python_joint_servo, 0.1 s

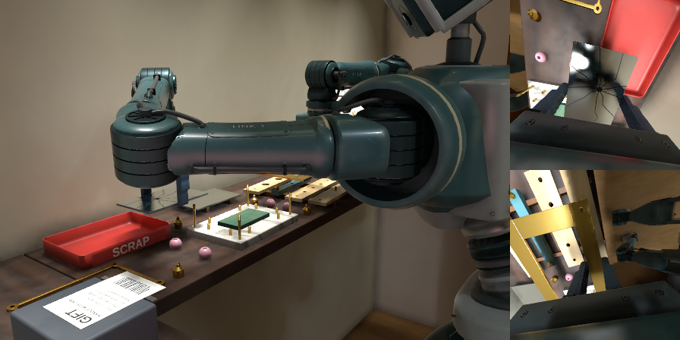R joints 105 37 -90 123 -75 91 -5, 340 -101 948, 0 0 -100, -100 -2 0, 25. L joints 90 48 -78 95 91 -102 -43, 487 244 941, 0 0 -100, 100 0 0, 94. Torso joints 303. Base. Camera -194 821 1191, 60 -76 -23, -79 -62 -2
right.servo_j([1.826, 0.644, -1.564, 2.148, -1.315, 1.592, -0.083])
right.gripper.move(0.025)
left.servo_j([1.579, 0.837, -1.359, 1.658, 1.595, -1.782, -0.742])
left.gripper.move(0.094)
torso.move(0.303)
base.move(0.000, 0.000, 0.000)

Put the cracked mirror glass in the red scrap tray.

right.servo_j([1.837, 0.644, -1.554, 2.143, -1.301, 1.600, -0.084])
right.gripper.move(0.000)
left.servo_j([1.612, 0.854, -1.389, 1.494, 1.575, -1.777, -0.926])
left.gripper.move(0.086)
torso.move(0.298)
